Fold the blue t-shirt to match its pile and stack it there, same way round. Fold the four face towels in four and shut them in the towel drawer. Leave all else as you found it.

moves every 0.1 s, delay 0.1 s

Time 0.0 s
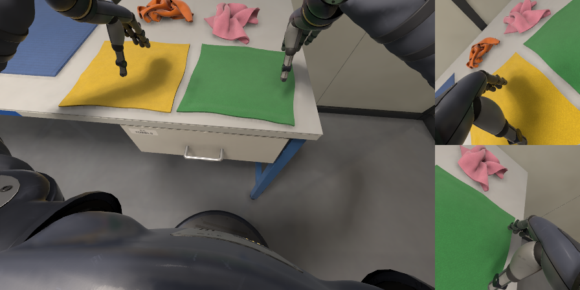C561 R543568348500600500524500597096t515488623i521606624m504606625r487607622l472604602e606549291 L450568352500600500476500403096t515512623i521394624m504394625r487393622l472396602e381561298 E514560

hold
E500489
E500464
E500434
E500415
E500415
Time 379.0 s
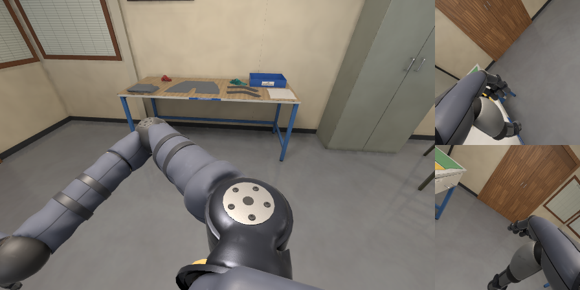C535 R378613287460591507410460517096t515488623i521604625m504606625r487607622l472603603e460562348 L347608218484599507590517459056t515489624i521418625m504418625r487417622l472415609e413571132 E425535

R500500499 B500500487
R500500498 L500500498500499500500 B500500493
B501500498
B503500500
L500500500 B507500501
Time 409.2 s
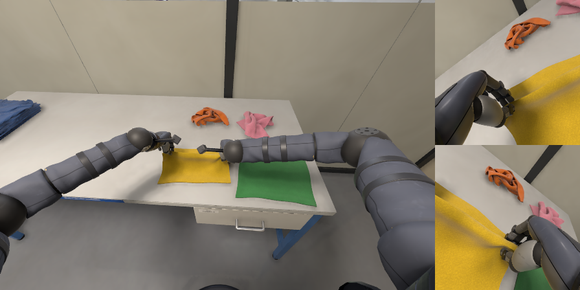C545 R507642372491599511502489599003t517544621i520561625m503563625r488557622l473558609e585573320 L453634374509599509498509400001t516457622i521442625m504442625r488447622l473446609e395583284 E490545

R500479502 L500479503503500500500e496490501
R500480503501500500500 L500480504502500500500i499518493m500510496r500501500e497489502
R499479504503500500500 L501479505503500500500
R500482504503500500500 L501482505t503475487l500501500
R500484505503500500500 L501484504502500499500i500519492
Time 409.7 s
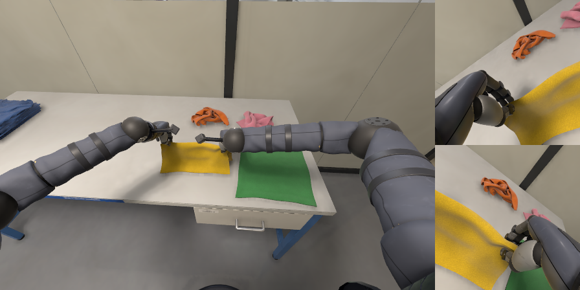C545 R507630373491599514502486599003t517544621i520562625m503563625r488557622l473558609e587567320 L453622376508599515499515401000t515457622i520441626m503442626r488447622l473446609e394578284 E490545

R500488504502500500500 L501488503502500499500
R500491503502500500500 L500491502
R500495501 L500495502501500500500m501510495r500501500
R500498500 L500498501
hold
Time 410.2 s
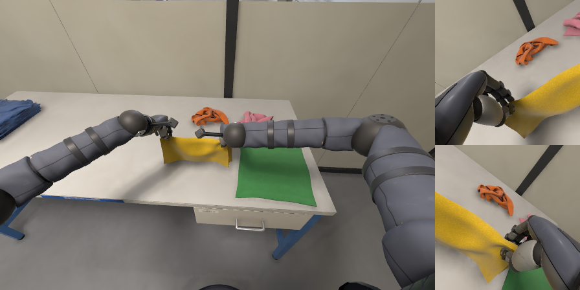C545 R507625375491598517502483599003t517544621i520562625m503563625r488557622l473558609e587565320 L453617378509598517499517402000t516457622i521441626m503442626r488448622l472447609e394576285 E490545

hold
hold
hold
hold
hold
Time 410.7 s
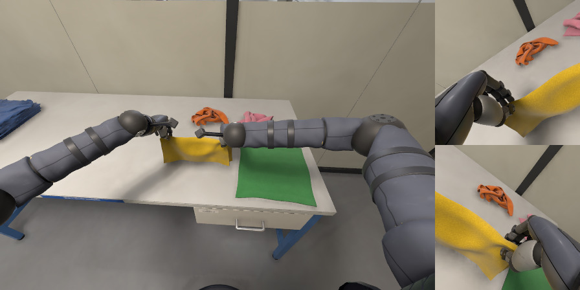C545 R507625375491598517502483599003t517544621i520562625m503563625r488557622l473558609e587565320 L453617378509598517499517402000t516457622i521441626m503442625r488448622l472447609e394576285 E490545

hold
hold
hold
hold
hold
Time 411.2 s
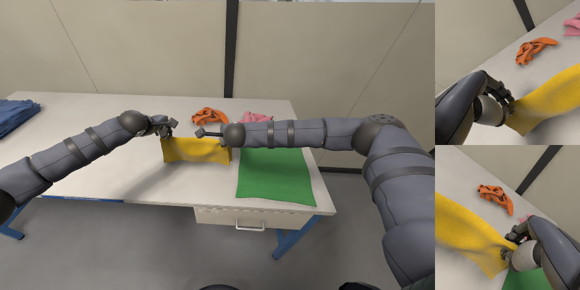C545 R507625375491598517502483599003t517544621i520562625m503563625r488557622l473558609e587565320 L453617378509598517499517402000t516457622i521441626m503442625r488448622l472447609e394576285 E490545

hold
hold
hold
hold
hold
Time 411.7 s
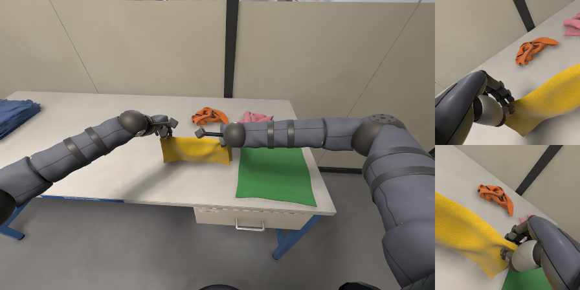C545 R507625375491598517502483599003t517544621i520562625m503563625r488557622l473558609e587565320 L453617378509598517499517402000t516457622i521441626m503442625r488448622l472447609e394576285 E490545

hold
hold
hold
hold
hold
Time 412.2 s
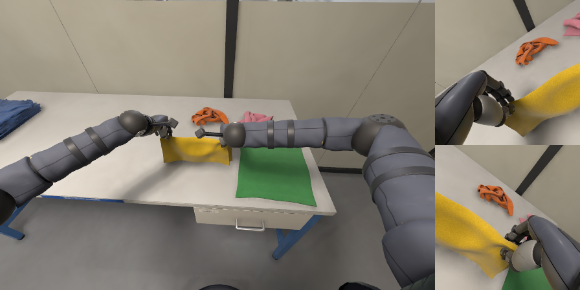C545 R507625375491598517502483599003t517544621i520562625m503563625r488557622l473558609e587565320 L453617378509598517499517402000t516457622i521441626m503442625r488448622l472447609e394576285 E490545

R500502499501500500500 L500502498
R500505497502500500500 L500505496501500500500
R500508495503500500500 L500509495503500500500
R500511494503500500500 L500511493503500500500
R500513491503500500500e500506499 L500513489504500500500
R499512488504500500500 L499514486504500500500
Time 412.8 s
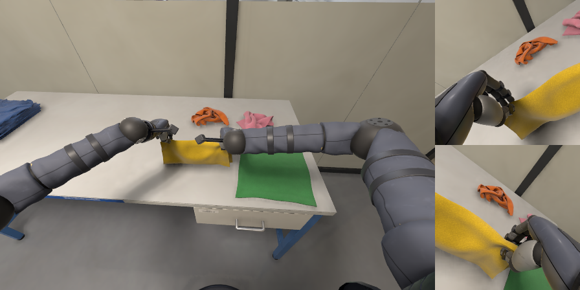C545 R507629374491597521502479598003t517544621i520562625m503563625r488557622l473558609e587567320 L453621376509597520499520402000t516457622i521441626m503442625r488448622l472447609e392579283 E490545

R499511487504500500500 L499514484504500500500
R500511486503500500500 L499513484503500500500
R500510487503500499500r500499499 L500512483503501500500
R500510486503500499500 L500511483503500500500e492507487
R500509486504500500500 L500511483503500500500e493507488
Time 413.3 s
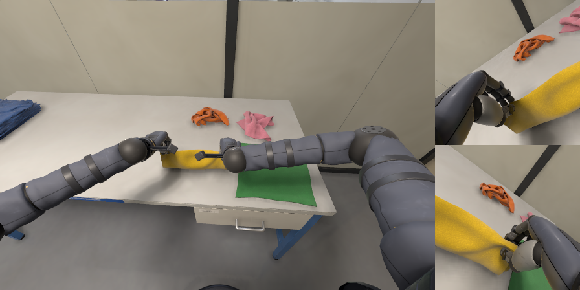C545 R507635367492596527502473596003t517545621i520562625m503563625r488557622l473558609e587572319 L453628368509596527498527404000t516457622i521441626m503442625r488448622l472447609e388585276 E490545

R500509486504500500500 L500512483503500500500e494509486
R500509487503500500500m501490496 L500513483504500500500e495510486
R499509487503500500500 L499513483504500500500
R499509487504500500500 L500513483504500500500
R500508487505500500500e497507499 L500512484504500500500
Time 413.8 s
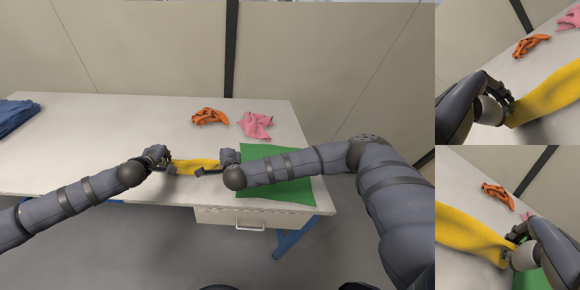C545 R507640360492594533502467594003t517545621i520562625m504563625r488556621l473558609e587577318 L452635359509594533498534406000t516457622i521441626m503442626r488448622l472447609e385590268 E490545

R500509487504500500500 L500513483504500500500
R500509487504500500500 L500513483504500500500
R500509486504500500500 L499513483504500500500
R500508486504500500500 L499513483504500500500
R500508486504500500500 L500512483504500500500
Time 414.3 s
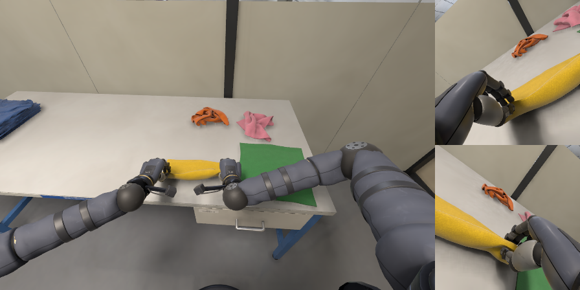C545 R507644353492591541502459591002t517545621i520562625m504563626r488556621l473558609e586582317 L452642350509591541498541409000t516456622i521441626m503442626r488448622l472447609e383596259 E490545

R500508486504501500500 L500512483503500500500
R500508485503501499500e494510498 L499512483503500500500
R500508486503500499500e494508499 L499511483504500499500
R500507488503500500500e495508498 L500509485503500499500
R500506489503500500500 L500508488502500500500
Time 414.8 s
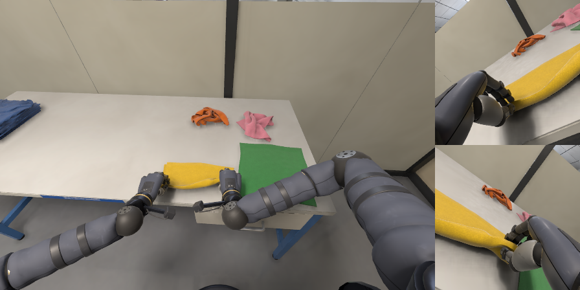C545 R507649345493588547502453588002t517545621i520562625m504563626r488556621l473558609e583588315 L452648341510588547499547412000t516456622i521441626m503442626r488448622l472447609e382601250 E490545

R500504492 L500506491502500501500
R500503494501500500500 L500505493
hold
hold
hold
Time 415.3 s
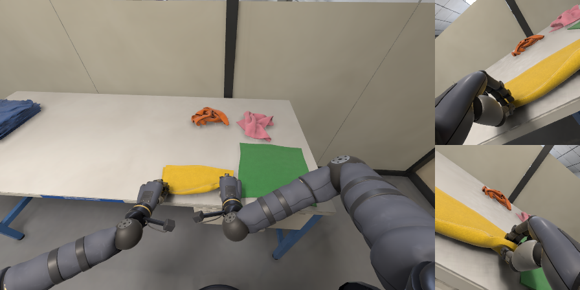C545 R507651342492586550502450587002t517546621i520562625m504564626r488556621l473558609e582591314 L452651336509587549498550413000t516456622i521441626m503442626r488448622l472447609e382603246 E490545

R500500501499500500500t501516492i500483494m501491496 L500499501499500500500t502478489i499517493m501509496l500499500
R500500501498500500500t501514494i500485495m501492497 L500499501498500500500t501491496i499510497m501504498r500496500l500496500
R500499502497500500500t500508496i500488496m500493497r500501500l500501500 L500499501498500500500t499506501i500501499m501499499r500493499l500492500
R500498502497500500500t499495501i500496498m500498498r500505500l499506500 L500499501497500500500t499511502i500498499m501497499r500493499l499492500
R500499502497500500500t498485503i500502499m500501499r500509500l500509500 L500499502497500500500t499516502i501493499m500492499r500492499l500494500
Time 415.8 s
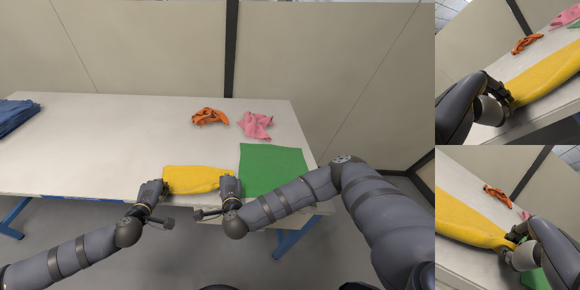C545 R507651342492588548502452588003t517545621i521562626m504564626r488557621l473558609e583590314 L452651337509588547498548412002t516458622i521441626m504441625r488445622l473443609e382602247 E490545

R500499501497500500500t498485503i500503500r500507500l500507500 L500499502497500500500t499511502i500495501m500495501r500494500l500495500
R500499501498500500500t498481503i500509501m500506501r500508500l500508500 L500499502497500500500t500509501i500492501m500493501r500491501l501492500
R500499502498500500500t499491501i500505501m500504501r500504500l500504500 L500499501498500500500t500504500i500496500m500496500l500493500
R500499502497500500500t500493500i500507500m500507500r500507500l500507500 L500499501498500500500t500506500i500493500m500493500r500492500l500491500
R500499500497500500500 L500499501497500500500
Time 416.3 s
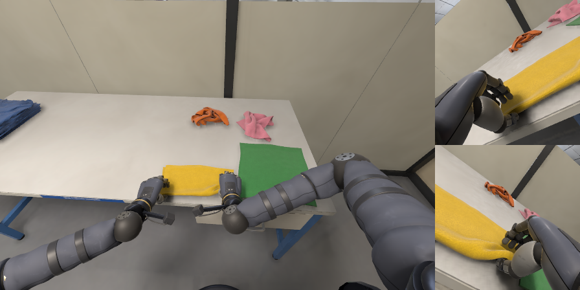C545 R507650343492590543502457590029t515524625i521568626m504568626r488568621l472570609e583589315 L452650337509590543498543410027t515474625i521433625m504432625r488432622l473431609e382601249 E490545

R500499495498500500500 L500499496t500503500e497494503
R500500490498500500500 L500499490498500500500
R500500487e499501500 L500500487
R500500487499500500500e499501500 L500501486498500500500
R500500487498500500500e499502500 L499500487
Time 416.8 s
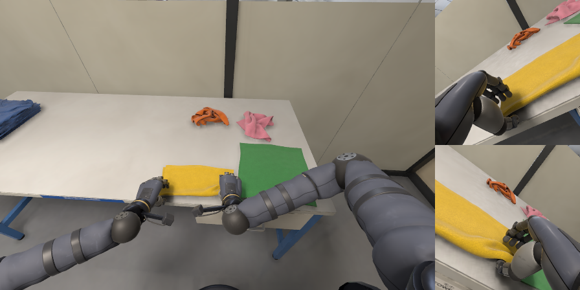C545 R507650339492592539502461592036t515521624i521572625m504572625r488573621l472575609e584589315 L452650334509592539498539408036t515478625i521428626m504428625r488427621l472425609e380599249 E490545

R500499488t500498500i500502500m500502500r500502500l500502500e500503499 L500499488498500500500t500502500i500498500m500498500r500498500l500498500
R499492491498500500500e501498501 L500493491498500500500
R500486495497500500500t500497500i500503500m500503500r500503500l500503500e502493502 L500485495497500500500t500503500i500497500m500498500r500497500l500497500
R500482497497500500500e504490503 L500482497497500500500m500498500
R500482497497500500500t500497500i500503500m500503500r500503500l500503500e504491503 L500482497497500500500t500503500i500497500m500497500r500497500l500497500
